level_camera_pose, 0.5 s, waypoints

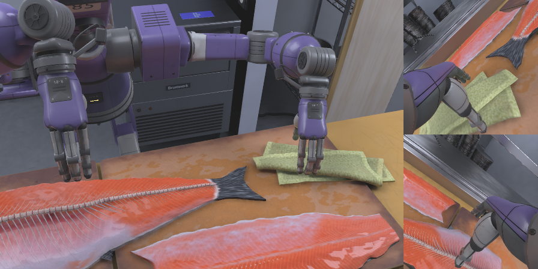R -193 492 509, 0 100 0, 29 0 -96, 96, tips 15 -12 123, 21 106 124, 4 106 125, -13 107 122. L 268 671 706, 0 100 0, 3 0 100, 96, tips 15 12 123, 21 -106 124, 4 -106 125, -13 -107 122. Camera 725, 3 66 75, 100 -4 0
R452623377500600500529500404096t500500500i500500500m500500500r500500500 L567668426500600500503500600096t500500500i500500500m500500500r500500500

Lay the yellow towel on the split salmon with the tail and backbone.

L567673426500600500503500600096
